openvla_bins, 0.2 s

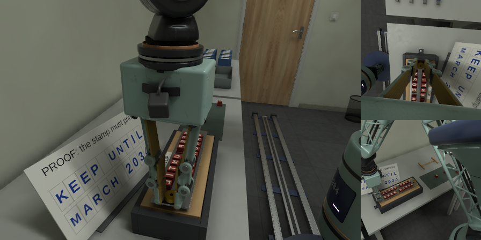R -19 133 421, -2 90 44, -96 -14 24, 25. Base. Camera 413, 3 -90 -43

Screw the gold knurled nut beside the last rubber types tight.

125 127 129 126 185 154 28 128 128 128
